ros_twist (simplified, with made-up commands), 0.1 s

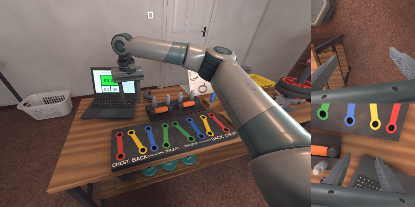R 641 -38 153, -1 0 -100, -2 100 0, 60. L 401 570 223, 0 0 -100, 0 100 0, 128. Base. Head -15 36. Camera 139 -21 498, 78 -22 -59, -27 -96 0

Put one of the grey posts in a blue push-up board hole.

right_twist: {linear: {x: 0.125, y: -0.195, z: -0.021}, angular: {x: -0.01, y: -0.03, z: 0.04}}
right_gripper: {position: 0.060}
left_twist: {linear: {x: 0.000, y: 0.000, z: 0.000}, angular: {x: 0.00, y: 0.00, z: 0.00}}
left_gripper: {position: 0.128}
cmd_vel: {linear: {x: 0.000, y: 0.000}, angular: {z: 0.00}}
head: {pan: 0.00, tilt: 0.00}
